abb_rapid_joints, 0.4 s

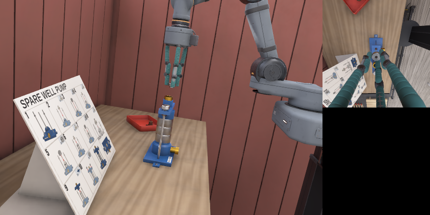R joints 13 -17 16 98 -22 79 -151, 550 -9 271, -1 0 -100, -74 -68 0, 29. Torso joints 803. Base. Camera 461 1018 410, 11 -97 -23, -98 -14 13
MoveAbsJ [12.6,-16.6,15.7,97.8,-22.1,79.0,-151.2], vmax, fine, tool0;
g_MoveTo 28.8;
Set_torso [802.5];
Set_base [0.0,0.0,0.0];

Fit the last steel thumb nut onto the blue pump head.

MoveAbsJ [12.8,-17.0,16.7,103.4,-19.2,70.0,-147.8], vmax, fine, tool0;
g_MoveTo 22.4;
